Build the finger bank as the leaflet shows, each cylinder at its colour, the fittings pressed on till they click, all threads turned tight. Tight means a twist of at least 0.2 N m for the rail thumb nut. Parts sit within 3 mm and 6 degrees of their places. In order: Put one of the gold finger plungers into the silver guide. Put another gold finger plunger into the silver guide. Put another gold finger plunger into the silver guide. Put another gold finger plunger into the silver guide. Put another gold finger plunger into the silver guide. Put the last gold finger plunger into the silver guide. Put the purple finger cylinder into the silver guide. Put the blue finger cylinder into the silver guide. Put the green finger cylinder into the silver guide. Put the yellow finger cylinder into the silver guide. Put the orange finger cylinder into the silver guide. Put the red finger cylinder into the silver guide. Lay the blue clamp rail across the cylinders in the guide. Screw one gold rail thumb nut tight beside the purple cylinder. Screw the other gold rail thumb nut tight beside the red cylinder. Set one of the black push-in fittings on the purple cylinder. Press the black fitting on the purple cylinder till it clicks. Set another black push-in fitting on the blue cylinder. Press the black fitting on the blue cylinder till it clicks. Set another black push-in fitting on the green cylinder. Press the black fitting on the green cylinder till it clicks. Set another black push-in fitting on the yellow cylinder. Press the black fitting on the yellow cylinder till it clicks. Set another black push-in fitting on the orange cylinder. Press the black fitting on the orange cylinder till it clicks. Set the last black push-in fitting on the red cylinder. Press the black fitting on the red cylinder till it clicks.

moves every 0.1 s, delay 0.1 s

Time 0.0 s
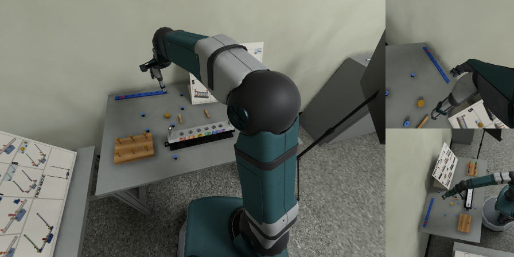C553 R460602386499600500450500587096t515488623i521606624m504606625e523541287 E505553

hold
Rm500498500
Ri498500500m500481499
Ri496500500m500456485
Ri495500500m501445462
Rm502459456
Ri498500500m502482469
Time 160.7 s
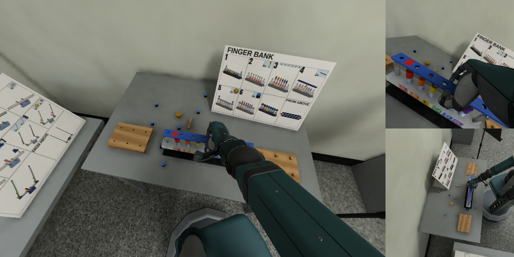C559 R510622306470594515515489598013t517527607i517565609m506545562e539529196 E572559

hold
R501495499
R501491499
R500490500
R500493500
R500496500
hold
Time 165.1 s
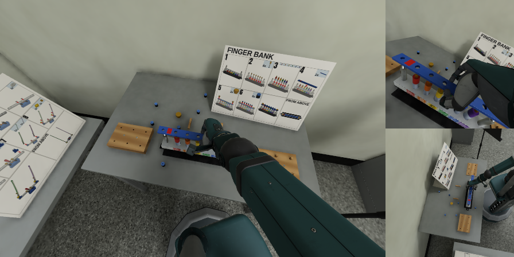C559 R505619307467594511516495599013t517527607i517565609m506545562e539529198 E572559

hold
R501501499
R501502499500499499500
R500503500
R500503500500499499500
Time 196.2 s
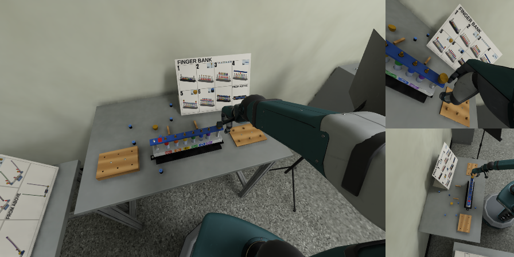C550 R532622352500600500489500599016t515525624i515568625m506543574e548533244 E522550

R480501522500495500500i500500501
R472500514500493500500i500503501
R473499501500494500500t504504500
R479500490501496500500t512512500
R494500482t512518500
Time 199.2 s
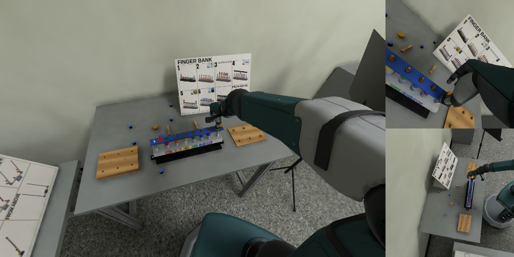C550 R521623353500600500480500598016t516524624i515569626m506543574e547533247 E522550

R523500479500505500500t500502500
R528500486500507500500t497498501
R528500498499507500500i499495499
R528501507499506500500t498498500i497487498
R514501509500499497500i499481497
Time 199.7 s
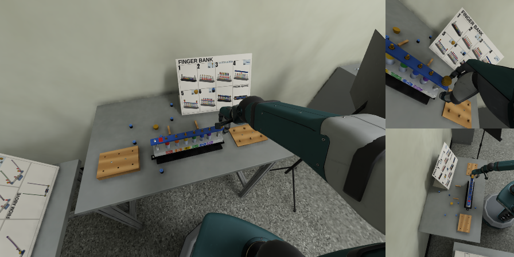C550 R532623349499600500489500599018t515525625i516573626m506543574e548533241 E522550

R499500507501491493500i500493499
R491500505502486492500i499500500
R488500504503484491500
R487501503503484491500
R489501502503484491500i500501500
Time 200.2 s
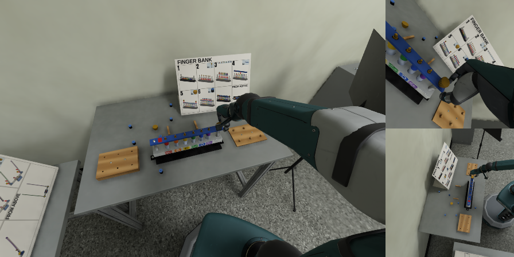C550 R529623352514599506466499594016t515525624i515569625m506543574e548533244 E522550

R493500501503487492500
R495499500502491494500
R497500499501495497500
R499500500
hold
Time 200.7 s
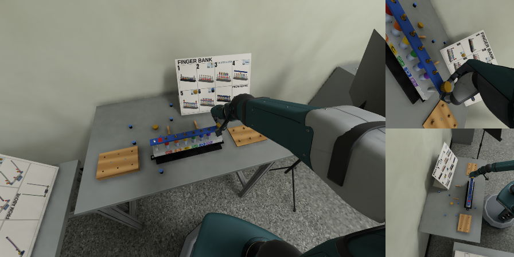C550 R527623353521597511452500588016t515525624i515569625m506543574e547533245 E522550

hold
Rt500503500i500497500
Rt500505500i500495500
hold
Rt500504500i500499500
Rt501510497i501489497m500500499
Rt503523492i504477491m501500497
Rt504533485i506466484
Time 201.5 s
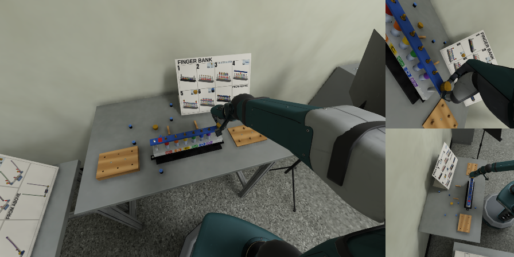C550 R527623353521597511453500588010t515530624i515565625m506543573e547533245 E522550

Rt504533486m500500497
Rt504533486i506467485m500500497
R500499500498505503500m500500497
R501499500496511508500m500500497
R501499500496515510500
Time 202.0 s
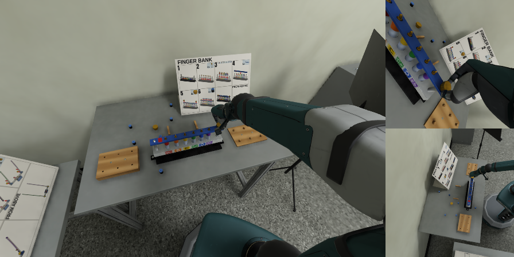C550 R527623353517598507460500592008t514530624i515564625m507543568e547533245 E522550

R502499500497516511500t505533485m500500497
R502499500497516511500
R503499500497516511500t508533485i506468485m500500497
R504500500498517511500
R504500500499517511500t512532485m500501498
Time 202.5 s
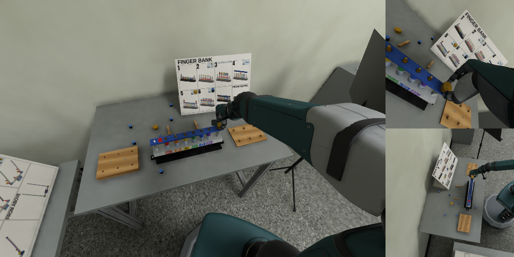C550 R527623353497600500488500599007t508531623i516564625m507543564e547533246 E522550

R504500499499516511500
R503500499500516511500
R503500499501516512500t514531487m500501499
R503500499501515511500t516531487
R503500499501510507500
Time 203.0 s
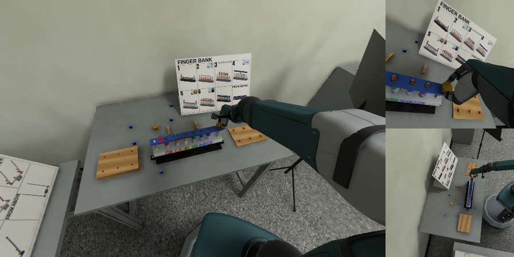C550 R527623353477597504517500599007t506533622i517564625m507545563e548533243 E522550

Rt518531487
R502500499500501501500
Rt519531486i504468485
Rt515527489i503472488
R501500500t507512497i500488496
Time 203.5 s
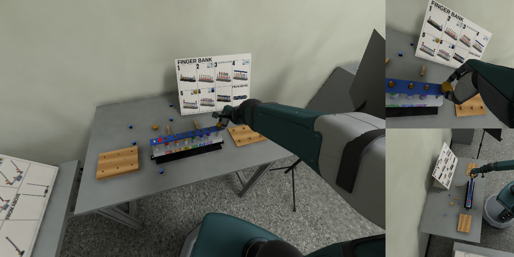C550 R527623352475597505521500598007t507533622i517565625m507545562e548533243 E522550

Rt499499500i501500500
Rt500497500i501503500
Rt501495500i501504500
Rt504490501i499507500m500499504
Rt507490501i498507500m500498507
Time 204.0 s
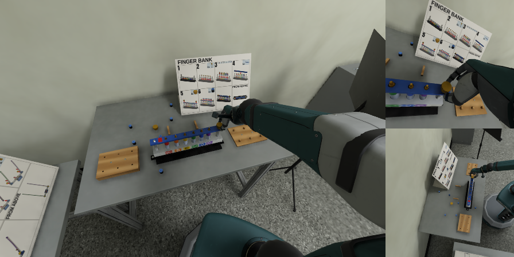C550 R528623353475597505521500598015t507527623i517570625m507545563e548533243 E522550

Rt506494501i498502500m500499508
R501500500500500500500t505498501m500500506
R500495500m500500505
R499488500
R490485503500497499500
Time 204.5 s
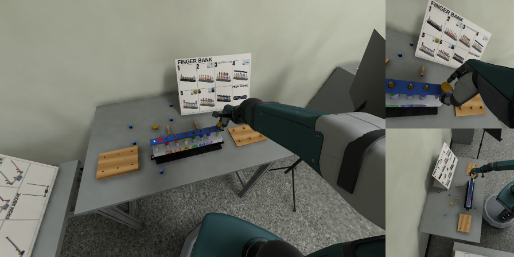C550 R527621353475597505521500598022t514521624i515572625m507543573e548533242 E522550

R478486507500492498500
R464495511500488497500
R454503514500485496500
R449509515500484495500
R448511514501484496500
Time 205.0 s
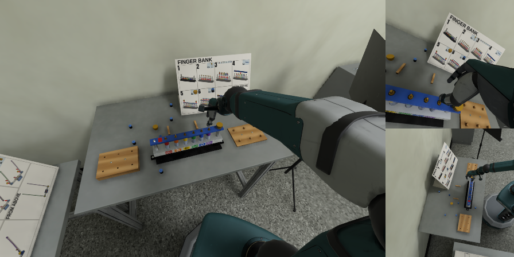C550 R509619359480598500499500600022t514521624i515572625m507543574e545534251 E522550

R448512514501484496500
R448513514501485496500t501500500
R447514514501485496500
R447514513502486496500
R448514513502487497500
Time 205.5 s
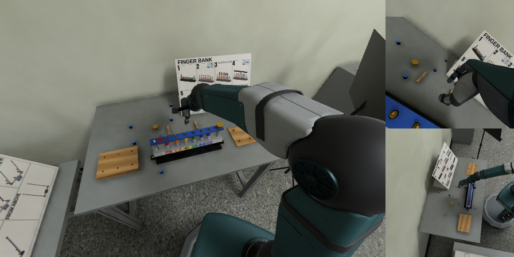C550 R483626366490599497471500596022t515521624i515572625m507543574e535539268 E522550

R449515513502487497500
R449516513502487496500
R450517512502487496500
R451520512502488497500
R454523512502490497500
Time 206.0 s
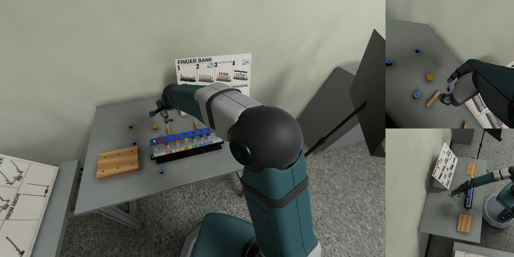C550 R458635374498600498450501587022t515521624i515572625m507543574e521550282 E522550

R465525509502492498500
R478525505502495499500
R490516502
R496507500
hold
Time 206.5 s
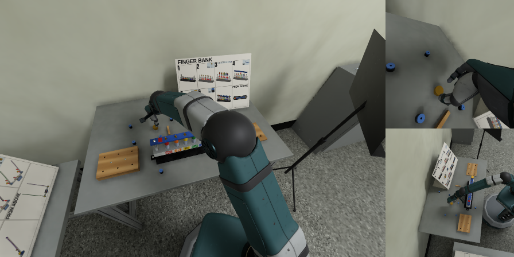C550 R448645377500600500443500582022t515521624i515572625m507543574e514558288 E522550

R500500499500500500500
hold
R500500500
R500508500
R499517500
R499521500
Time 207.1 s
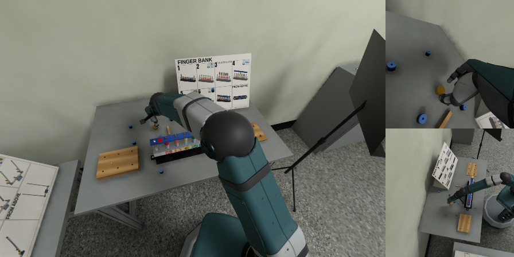C550 R447648377500600500443500582022t515521624i515572625m507543574e513560289 E522550

R500519500
R500512500
hold
hold
hold
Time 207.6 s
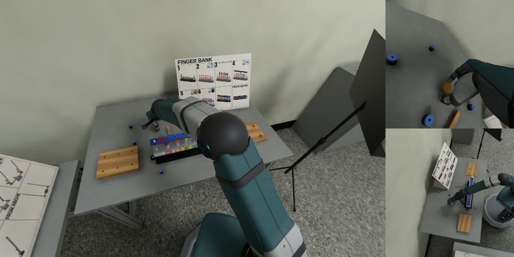C550 R447654377500600500443500582022t515521624i515572625m507543574e512562290 E522550

Rt500505500i500496500
hold
Ri500496500
Rt500504500i500496500
Rt500504500i500496500
Ri500496500
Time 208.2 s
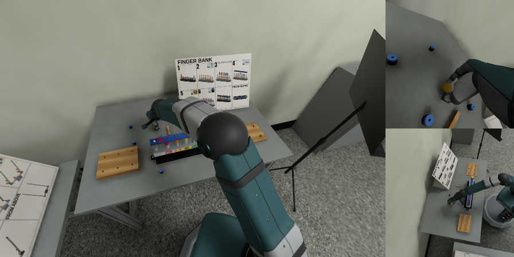C550 R447654377500600500443500582013t515527624i516566626m507543574e512561290 E522550

Rt500501500i500499500
Rt500504499i500495499m500500499
Rt501509498i501491498m500500497
Rt500510497i501490497
Rt500511497i501489497m500500497
Rm500500497
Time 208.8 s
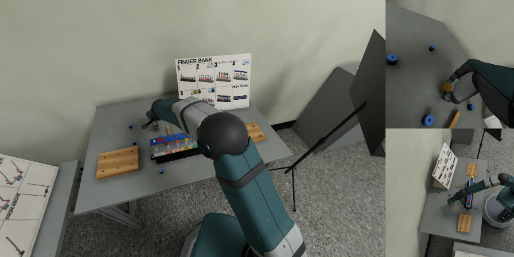C550 R447654377500600500443500582011t515528624i515565625m507543571e512561290 E522550

R500496500m500500497
R500486500m500500497
R501475496501499500500
R503465488m500500497
R506460480500499500500
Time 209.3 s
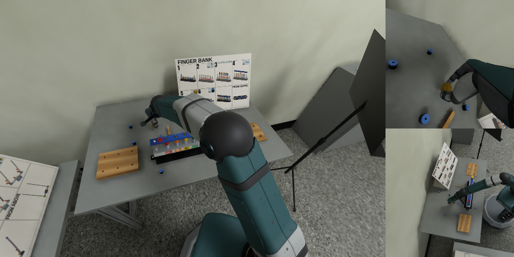C550 R448644374500600501442499582011t515528624i515565625m507544566e514557287 E522550

R508461471499498500500m500500497
R510465464
R511469460500497500500
R511473458500496499500m500501499
R511475456499496499500
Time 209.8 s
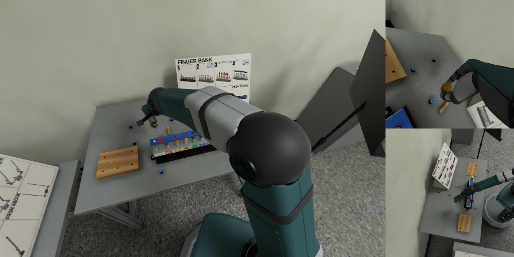C550 R453626356500600501438499579011t515528624i515565625m507544563e524543270 E522550

R511476456499497499500
R510479458499497500500
R509484463499497500500
R506493473499497499500
R503500483
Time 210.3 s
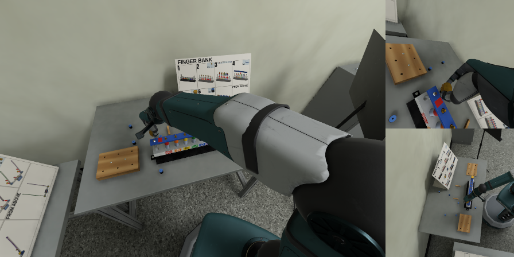C550 R458617336500600501434499575012t515528624i515565625m507544563e535535254 E522550

R501505493
R500505498
R499503499
hold
R500500500
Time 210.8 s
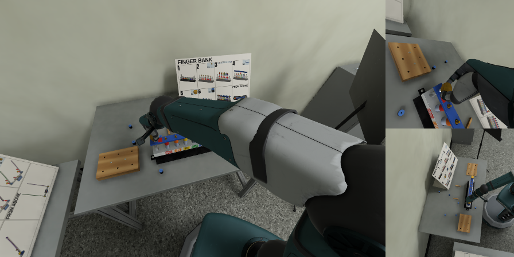C550 R458619334500600500433500575012t515528624i515565625m507544563e535535254 E522550

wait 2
R500501499
R500503499
R500503500
R500503500
R500503500
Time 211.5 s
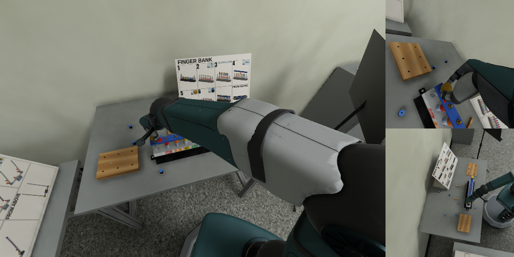C550 R458620334500600500433500575012t515528624i515565625m507544563e535535254 E522550

R500503499
R500503499
R501503500
hold
R500501500500500500500
R500500500
hold
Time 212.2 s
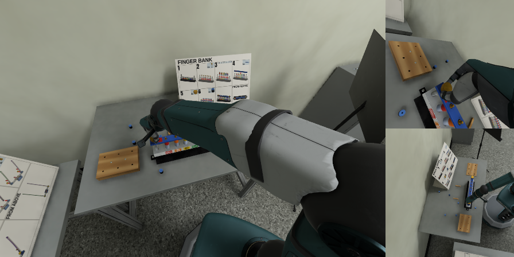C550 R458621334500600500433500575013t515527624i515566626m507544563e534536254 E522550

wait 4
Rt500505499i501494499
Rt500499500i500499500
Rt500498500i500502500
Rt500498500i500502500
hold
hold
R508499497500501500500
R520499492500502500500i500501500m500499502
R523499495500503500500m500499503
R515500507500503500500i501492499
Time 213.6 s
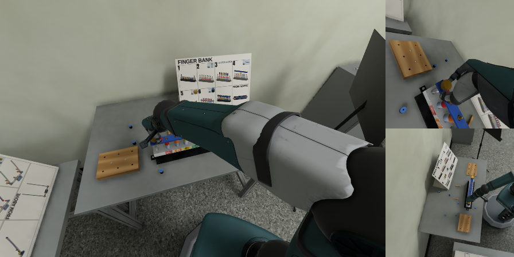C550 R463621333500600500435500576020t515526624i514578626m507544564e538534251 E522550

R499500515i502489498
R482500517500499500500i501496499m500500502
R472500510500497500500i501500500m500500505
R468500499500495500500i500502500m499500506
R474500489500494500500m499500505
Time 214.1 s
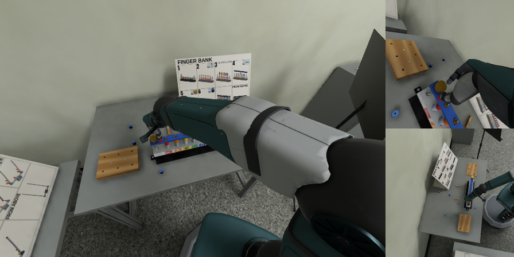C550 R457621338500600500434500575021t510519624i516568625m507543569e531537257 E522550

R484500482501495501500t510510500i499501500
R499500481501498501500t514517500
R517500484500501501500t508515499
R529500491499504500500t501503499m500500501
R531500501500506500500t498498500
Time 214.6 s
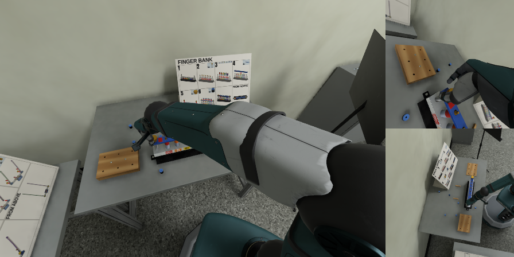C550 R457621330500600500431500573013t518528624i515570625m506543572e536535252 E522550

R526501510500506500500i500496500m500500501
R520501517499505499500i499486499
R504501519t499499500i501482498
R483501518500500499500
R472501510500497500500i500499500
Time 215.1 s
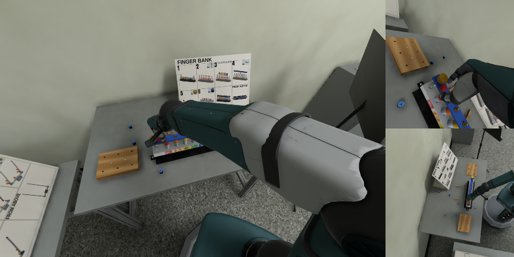C550 R463622337500600500437500577015t516525624i515567625m506543573e535536255 E522550

R469500499500495500500i499503501
R474499489501494500500
R484500482501495501500t509510500
R499500481t511517500
R518500484500501501500t505512499
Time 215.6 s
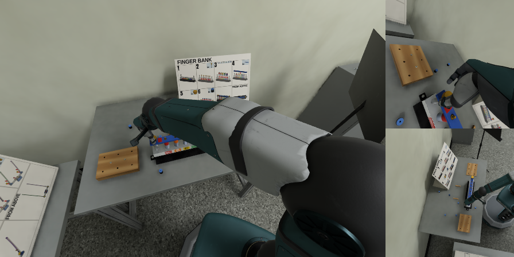C550 R452622333500600500430500572019t515521625i515569626m506543573e533536255 E522550

R529499492500504500500t500502500
R531500501500505500500t498498500
R526501510499506499500m500500501
R520501517499505499500i499486498
R504501519i501482498
